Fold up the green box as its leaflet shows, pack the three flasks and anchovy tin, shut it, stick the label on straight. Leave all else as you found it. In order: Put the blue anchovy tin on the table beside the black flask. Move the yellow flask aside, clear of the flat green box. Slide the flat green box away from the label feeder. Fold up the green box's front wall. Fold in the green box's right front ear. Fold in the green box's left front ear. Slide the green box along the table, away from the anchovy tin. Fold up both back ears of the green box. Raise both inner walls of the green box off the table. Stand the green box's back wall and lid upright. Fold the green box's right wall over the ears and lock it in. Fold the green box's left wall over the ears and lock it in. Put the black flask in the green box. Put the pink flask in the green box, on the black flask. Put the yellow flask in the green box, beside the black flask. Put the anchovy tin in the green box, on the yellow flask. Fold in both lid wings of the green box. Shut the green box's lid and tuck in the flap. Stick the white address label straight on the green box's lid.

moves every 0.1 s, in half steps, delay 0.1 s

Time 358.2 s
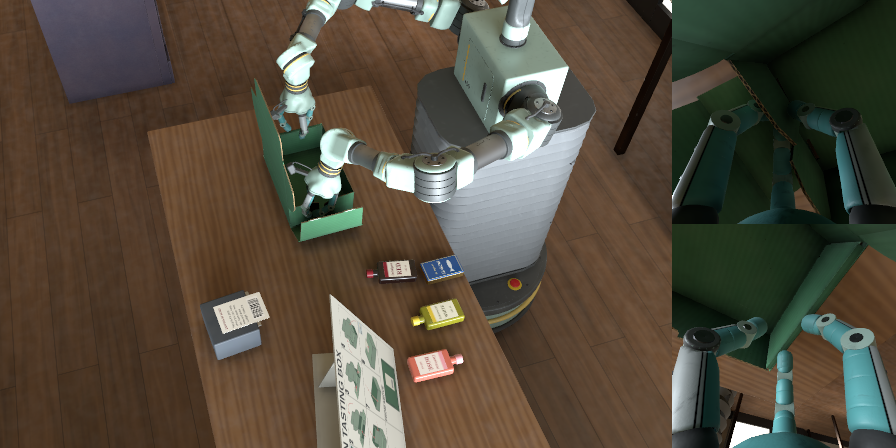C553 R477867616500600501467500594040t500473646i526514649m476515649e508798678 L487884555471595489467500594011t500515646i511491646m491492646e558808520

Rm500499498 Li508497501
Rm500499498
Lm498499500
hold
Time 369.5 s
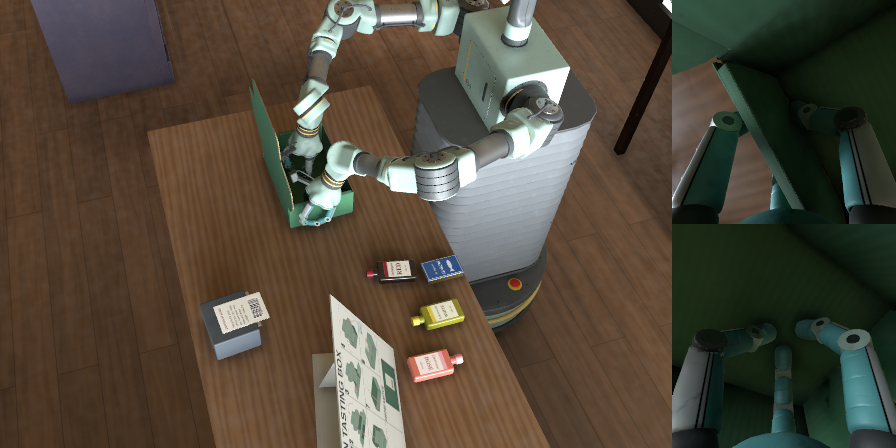C553 R478892597486599495467501595020t500483643i519511646m487507642e506814665 L484891552458590487468499595004t500513644i505494642m495494641e558808520

L498518504487494511500t500477485
L498522504489496509500
L498522504491498507500m524518478
hold
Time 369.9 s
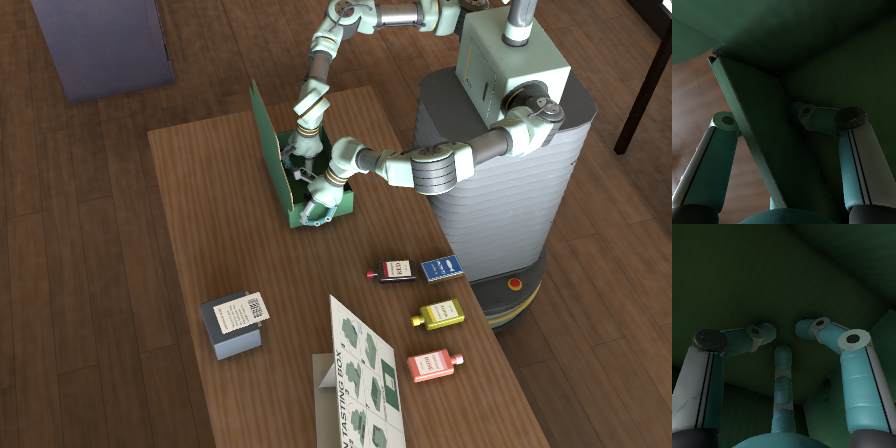C553 R478892598486599494468501595020t500482643i519511646m487507642e506814665 L484891553453586479465503594003t500512643i505493642m495493641e556807523

hold
hold
hold
L498512500502500496500i475518477m524517479
L498502500509502493500t500486492i484513486m515513487
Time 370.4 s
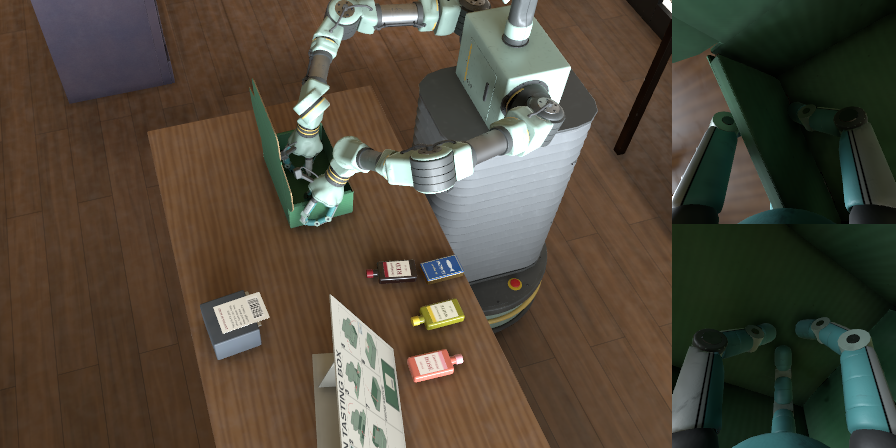C553 R478892598486599494468501595020t500482643i519511646m487507642e506814665 L484891553452585478465504594003t500512643i505493642m495493641e556807523

L498494498511504491500t500502500i502502499m497502500
L498488500511504491500t500514503i517494504m483494505
L500482502509504493500t500516504i518493505m482493505
L500478504504502494500t500515504i518493505m483493505
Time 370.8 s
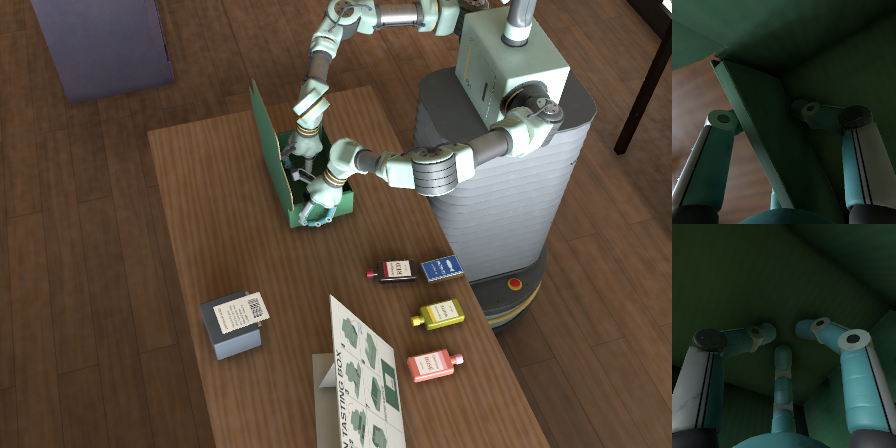C553 R478892598486599495467501595020t500482643i519511646m487507642e506814665 L483891553456588484467501595025t500523645i516490645m484490645e557806522

L504476504502500494500t500506501i509496502m491496502
L504478502t500501500m497499501
L504484502502500496500t500498500
L502490502i500501500
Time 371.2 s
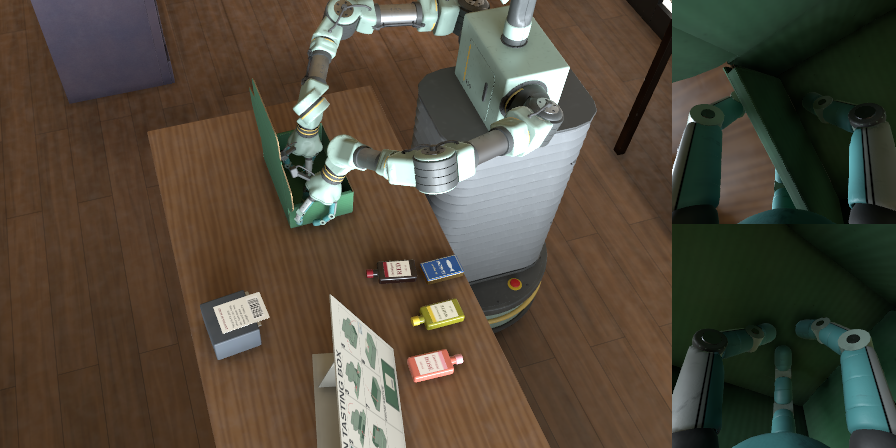C553 R478892598486599495467501595020t500482643i519511646m487507642e506814665 L484888553458590485467500595041t500529647i524486647m476486647e558805522

Lt500499500
L500498502500500500500
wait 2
R502498506t500493503i502501500m492506504 L514468505503500488500
R499478508t500487504i507504501m487508505 L527436510508500477500
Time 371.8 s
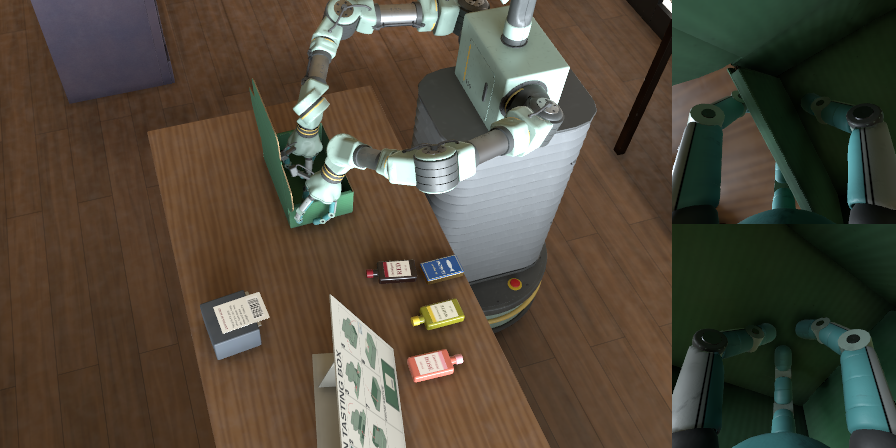C553 R478892598486599495467501595020t500482643i519511646m487507642e506814665 L484887553458590486468500595039t500528647i524487647m476486647e558804521

R497454512t500481504i512507501m482511505 L537410515511500467500
R497430516t500483502i513507500m483511503 L545410519513500463500
R497404520m489507501 L542422525513500461500
R496386524i505503500 L540436529515500459500
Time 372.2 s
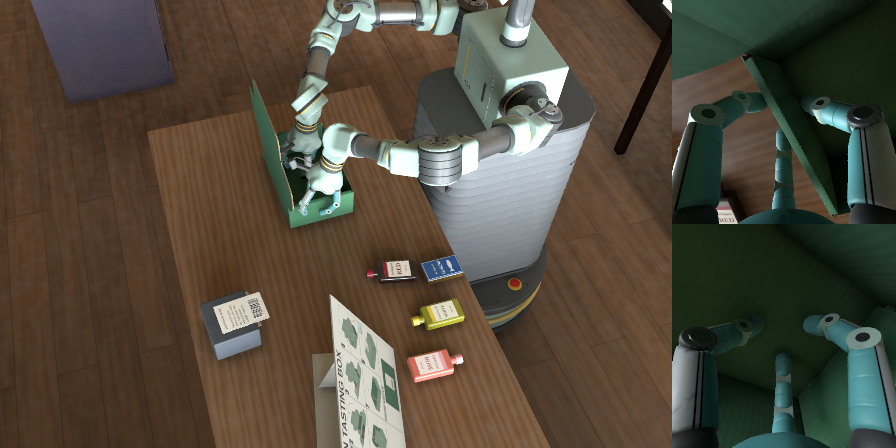C553 R478888599487599495467500595050t500466647i529516647m472516647e507810667 L488877554472595490467501595039t500528647i524487647m476486647e560796522

R494374526 L531456536515500459500
R492374525 L523470540515500461500
R497404520 L516484533510500473500
hold
